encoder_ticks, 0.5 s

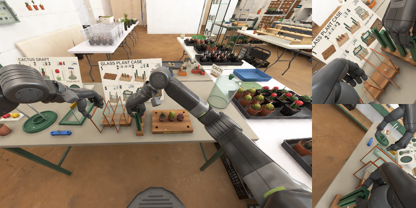R joints 69 9 -52 93 77 -86 -20, 430 88 151, 0 2 -100, -2 100 2, 4, tips 15 32 124, 16 60 125, 6 44 72, -10 40 64, -21 39 58. L joints 92 75 -72 127 79 -73 35, 419 263 201, 0 0 -100, -94 33 0, 48, tips 15 -15 124, 21 -78 126, 4 -78 126, -12 -78 122, -28 -81 109. Torso joints 263. Base. Head -1 40. Camera 110 1 537, 72 -1 -69, -1 -100 0
2832,2149,1452,3106,2922,1070,1823,4,15,32,124,16,60,125,6,44,72,-10,40,64,-21,39,58,3094,2897,1233,3494,2946,1220,2444,48,15,-15,124,21,-78,126,4,-78,126,-12,-78,122,-28,-81,109,263,0,0,2048,2040,2504

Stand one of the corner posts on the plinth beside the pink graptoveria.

2890,2155,1488,3114,2940,1029,1899,0,21,74,101,25,20,99,7,44,67,-10,40,59,-21,40,54,3094,2896,1233,3495,2946,1219,2445,48,15,-15,124,21,-77,126,4,-78,126,-12,-78,122,-28,-81,109,263,0,0,2048,2040,2504
